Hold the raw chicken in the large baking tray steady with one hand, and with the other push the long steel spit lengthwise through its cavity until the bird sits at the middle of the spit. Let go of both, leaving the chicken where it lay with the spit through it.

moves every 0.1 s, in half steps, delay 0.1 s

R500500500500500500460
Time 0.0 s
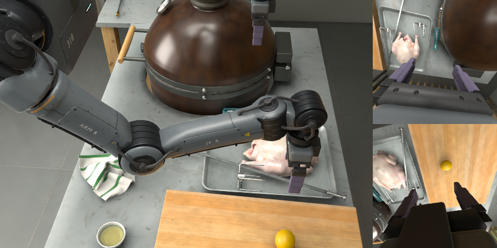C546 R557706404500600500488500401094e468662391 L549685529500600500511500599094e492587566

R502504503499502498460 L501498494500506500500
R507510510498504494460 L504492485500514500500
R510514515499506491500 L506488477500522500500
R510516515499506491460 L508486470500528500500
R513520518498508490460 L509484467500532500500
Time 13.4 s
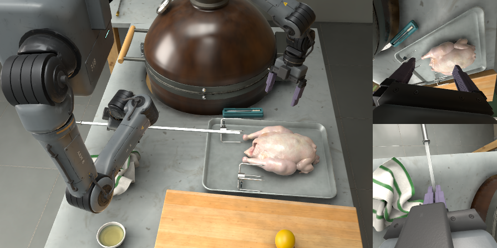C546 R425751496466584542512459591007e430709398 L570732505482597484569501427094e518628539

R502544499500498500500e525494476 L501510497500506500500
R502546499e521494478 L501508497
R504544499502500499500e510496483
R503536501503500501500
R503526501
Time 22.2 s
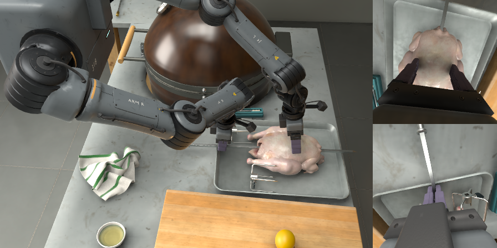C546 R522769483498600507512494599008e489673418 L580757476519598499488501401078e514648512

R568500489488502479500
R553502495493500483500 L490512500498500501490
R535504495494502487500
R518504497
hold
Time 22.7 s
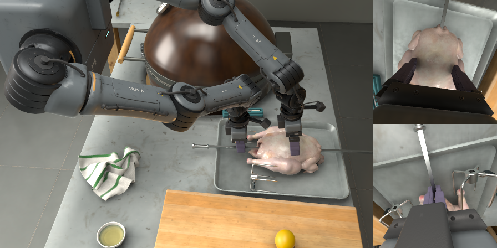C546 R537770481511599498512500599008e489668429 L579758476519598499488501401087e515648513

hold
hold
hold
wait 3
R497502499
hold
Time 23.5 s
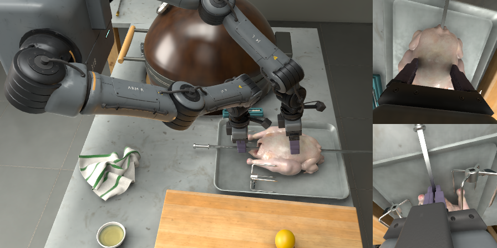C546 R537770481511599498513500599007e489668430 L579757476518598498488501401081e515648513

R499502498
R499500498
hold
L497502499500500500500
hold
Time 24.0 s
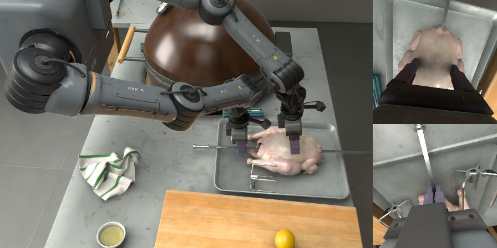C546 R537770481511599498513500599007e489669429 L579757476518598498488501401081e515648513

hold
hold
L500500500
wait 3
L500500500
hold
hold
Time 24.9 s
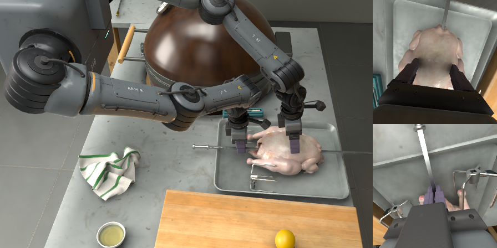C546 R537771481511599498513500599007e489669429 L579757476518598498488501401079e515647513

hold
hold
R503500501500500500518 L500500500500500500515
hold
R501500502
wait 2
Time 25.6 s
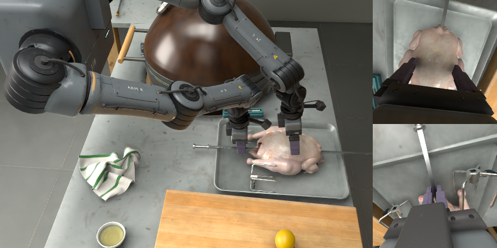C546 R537771481511599498513500599019e488668430 L579757476518598498488501401094e515647513

hold
R500494500 L499496498
R500478500 L494486499498500501500
R498462497 L494468502
R492450496 L500442510
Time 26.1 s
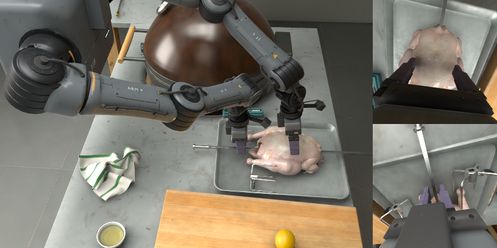C546 R537768481511599498513500599025e489668428 L579755476518598498488500401094e515646515

R481442494501500502504 L503424518
R470436492 L504416524
R461434486e518484449 L504420527
R454436483e523466452 L502432523
R451442483e524456461 L503452518
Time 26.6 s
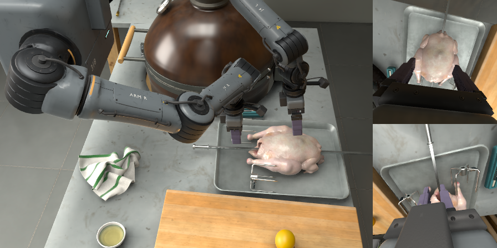C546 R531752479512599499513499599029e495664415 L579735481518598498488500401094e519631527

R457452484498500501500e520458469 L501478509
R469468487e514470481
R484486494e507484495
hold
hold
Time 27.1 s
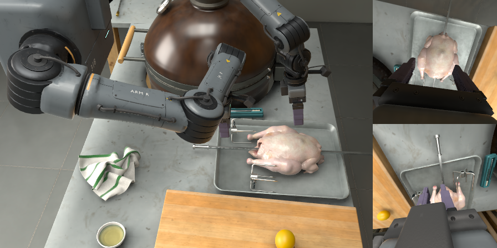C546 R521741475512599499513500599029e499656407 L579729483518598498488500401094e519626531

hold
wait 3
R501500502
hold
hold
hold
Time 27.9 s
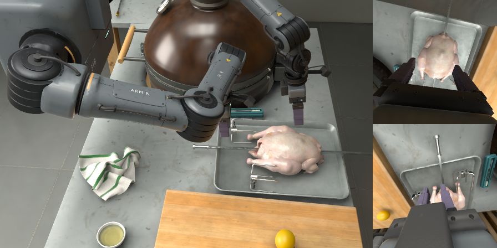C546 R521741475511599498513500599029e499655408 L579729484518598498488500401094e519626530

R500518507501500504500e501496512
R504540517501500509500e501494529
R507558524501500512500e495502545
R507570527502500513500e486518554
R504572527502500513500
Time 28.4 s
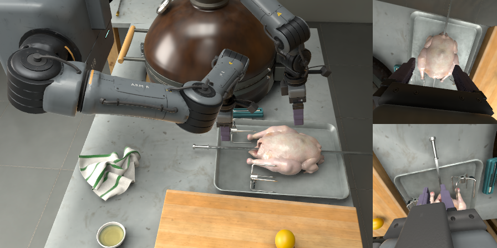C546 R522751479504600499513501599029e499655414 L579729484518598498488500401094e519626530

R504568519502500510500
R501560512
R499554503501500502500
R498544501
R498534501
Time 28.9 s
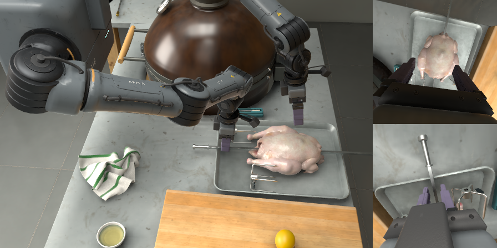C546 R523768483497600500513500599029e492663427 L579729484518598498488500401094e519626530

R498524501
R497518499
R493510500
R487502502
R482500503
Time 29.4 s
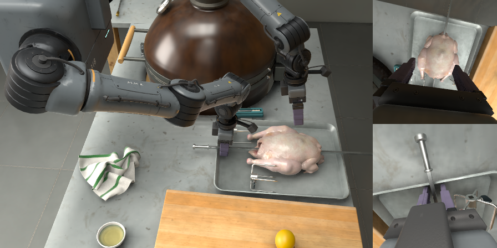C546 R521773483497600500513500599029e490666430 L579729484518598498488500401094e519626530

R478500503
R471504503
R463506506
R466506504
R475504503
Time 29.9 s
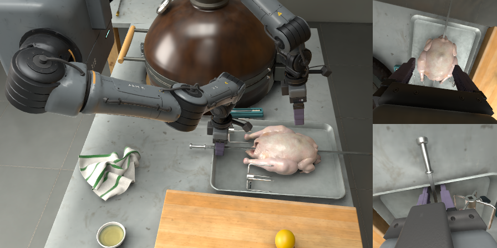C546 R517773484498600500512500599029e490667427 L580729483518598498488500401094e519626530

R487498502
R494492502
R497478502e513484494
R497462499e520474486
R498442494e522470472
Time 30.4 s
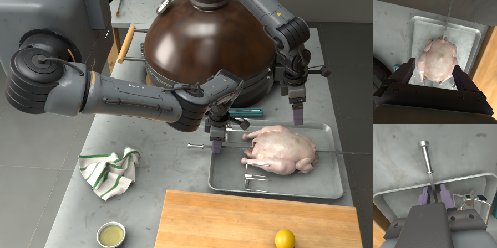C546 R516769484497600500513500599029e492665425 L579729484518598498488500401094e519627530

R495426489
R486416480
R479412473e531442449
R479422473e530430462
R482440478e523434477
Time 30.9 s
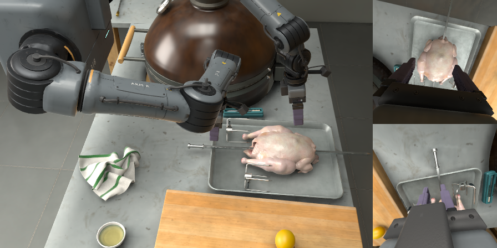C546 R512747479498600501513500599029e499654413 L579729483518598498488500401094e519626530

R488468489e512458489
R495490496
hold
hold
hold
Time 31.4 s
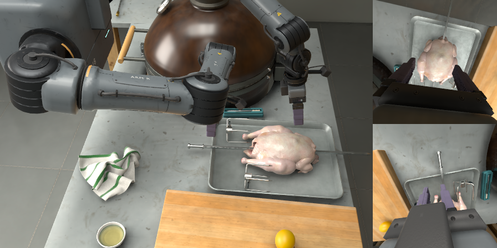C546 R510741477497600500513500599029e502645410 L579729484518598498488500401094e519626530

hold
hold
hold
hold
hold
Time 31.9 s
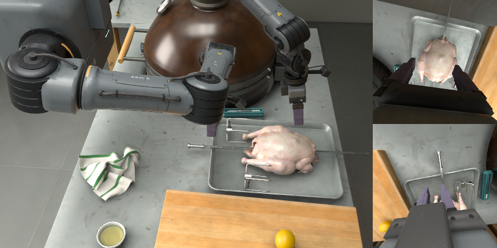C546 R510741477497600500513500599029e502645410 L579729484518598498488500401094e519626530

done
